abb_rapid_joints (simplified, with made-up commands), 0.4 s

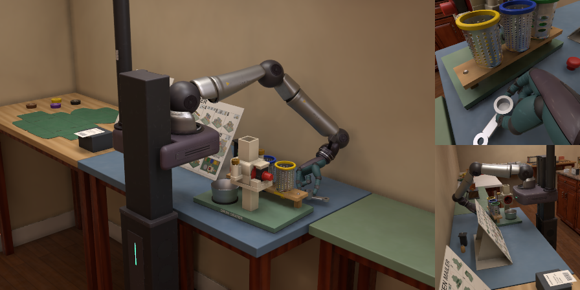R joints 14 82 -28 59 12 91 -151, 396 -277 920, -48 -42 -77, -63 78 -4, 18, tips 15 23 124, 16 67 126, 7 44 64, -10 41 57, -21 41 52. Torso joints 852. Base. Camera -1181 -1453 1759, 66 68 -32, 72 -69 0
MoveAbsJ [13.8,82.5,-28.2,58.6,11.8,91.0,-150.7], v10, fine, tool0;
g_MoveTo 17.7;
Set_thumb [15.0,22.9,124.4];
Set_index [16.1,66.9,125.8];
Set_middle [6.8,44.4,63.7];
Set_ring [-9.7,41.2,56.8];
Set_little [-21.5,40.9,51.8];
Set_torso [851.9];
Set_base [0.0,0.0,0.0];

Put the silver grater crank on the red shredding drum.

MoveAbsJ [13.9,75.9,-29.7,66.2,20.3,80.5,-143.5], v80, fine, tool0;
g_MoveTo 2.6;
Set_thumb [17.2,44.3,118.6];
Set_index [18.7,45.4,118.8];
Set_middle [6.8,45.2,62.4];
Set_ring [-10.2,43.6,55.5];
Set_little [-21.0,40.7,52.0];
Set_torso [852.8];
Set_base [-0.1,0.0,0.0];
